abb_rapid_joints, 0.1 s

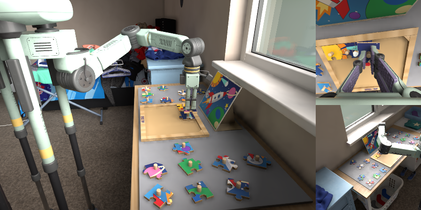R joints -54 109 88 109 71 86 -47, 689 -21 85, 0 1 -100, -14 -99 -1, 9. Torso joints 551. Base. Camera 472 -826 452, 9 91 -41, 99 -11 -3
MoveAbsJ [-53.6,109.3,88.4,109.2,71.3,85.6,-47.0], vmax, fine, tool0;
g_MoveTo 9.0;
Set_torso [551.3];
Set_base [0.0,0.0,0.0];

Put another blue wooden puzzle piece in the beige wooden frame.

MoveAbsJ [-49.6,110.0,89.1,109.5,70.8,84.3,-54.6], vmax, fine, tool0;
g_MoveTo 7.0;
Set_base [0.1,0.2,0.0];
